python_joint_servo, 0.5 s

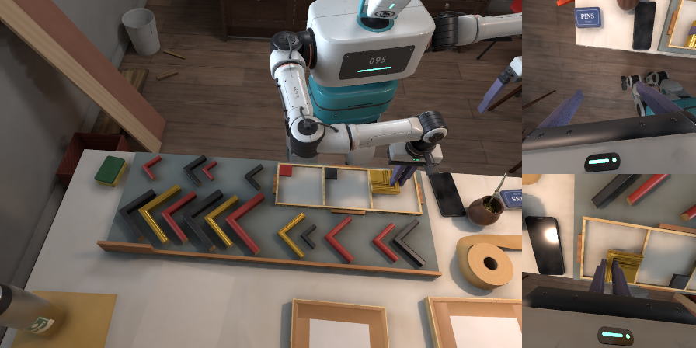R joints 88 5 -84 91 -92 95 -80, 403 47 53, 1 0 -100, -24 -97 0, 14. L joints 136 83 -100 124 116 -115 46, 291 365 212, 0 0 -100, 0 -100 0, 128. Torso joints 369. Base. Camera 871 -448 975, -52 8 -85, 17 99 -1
right.servo_j([1.533, 0.093, -1.471, 1.596, -1.612, 1.666, -1.397])
right.gripper.move(0.014)
left.servo_j([2.374, 1.440, -1.752, 2.156, 2.026, -2.014, 0.811])
left.gripper.move(0.128)
torso.move(0.369)
base.move(0.000, 0.000, 0.000)

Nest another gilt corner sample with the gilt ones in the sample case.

right.servo_j([1.530, 0.093, -1.470, 1.592, -1.607, 1.667, -1.400])
right.gripper.move(0.027)
